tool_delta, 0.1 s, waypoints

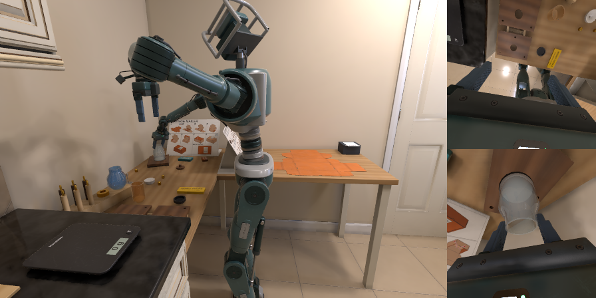R -482 412 1569, -37 88 29, -63 0 -78, 58. L -277 105 839, 0 100 0, 13 0 99, 110. Base. Camera 536, -1 28 96, 100 3 0

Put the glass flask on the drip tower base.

R502500504499500500494 L499500500 B500500500
